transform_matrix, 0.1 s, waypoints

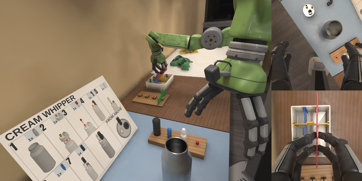R 318 -597 119, -29 -24 -93, -65 76 0, 0, tips 19 -5 146, 18 7 146, -18 6 146, -18 -6 146. L 569 125 259, 26 3 -97, 10 -99 0, 126, tips 18 74 147, 18 -74 147, -18 -74 147, -18 74 147. Base. Camera 812 325 506, -27 -85 -45, -93 36 -11
right matrix: -0.708 -0.645 -0.286 0.318 -0.598 0.764 -0.244 -0.597 0.376 -0.002 -0.927 0.119; gripper: 0.000; thumb: 0.019 -0.005 0.146; index: 0.018 0.007 0.146; middle: -0.018 0.006 0.146; ring: -0.018 -0.006 0.146
left matrix: 0.960 0.101 0.260 0.569 0.097 -0.995 0.027 0.125 0.261 -0.001 -0.965 0.259; gripper: 0.126; thumb: 0.018 0.074 0.147; index: 0.018 -0.074 0.147; middle: -0.018 -0.074 0.147; ring: -0.018 0.074 0.147
base: 0.000 0.000 0.000

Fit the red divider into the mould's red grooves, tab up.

right matrix: -0.711 -0.642 -0.287 0.316 -0.593 0.767 -0.245 -0.599 0.378 -0.004 -0.926 0.112; thumb: 0.019 0.021 0.130; index: 0.018 -0.030 0.121; middle: -0.018 -0.028 0.122; ring: -0.018 0.028 0.122
left matrix: 0.960 0.101 0.260 0.570 0.097 -0.995 0.028 0.125 0.261 -0.002 -0.965 0.258
base: 0.001 0.000 0.000
